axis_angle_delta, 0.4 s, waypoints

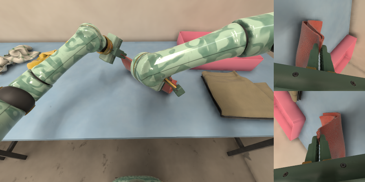R 513 -127 151, 56 -47 -68, -53 43 -73, 5. L 668 67 146, 55 -45 -70, 54 -45 71, 6. Base. Head 0 52. Camera 176 0 485, 62 0 -79, 0 -100 0

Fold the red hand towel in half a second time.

right position: -3.5 2.9 -3.8; rotation: 0.61 0.79 0.00 4.7; gripper: 0.2
left position: -3.5 2.9 -3.7; rotation: 0.64 0.77 0.01 4.3; gripper: 0.5
base: 0.0 0.0 0.0
head: 0.0 -0.1
